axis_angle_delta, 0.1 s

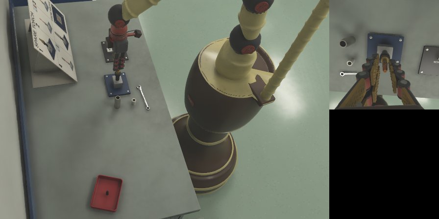R 520 -169 161, -1 0 -100, -4 -100 0, 18. Base. Camera 932 759 1432, -33 -43 -84, -90 42 14

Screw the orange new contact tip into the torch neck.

position: -0.1 0.3 -0.1; rotation: 0.01 -0.01 1.00 29.5
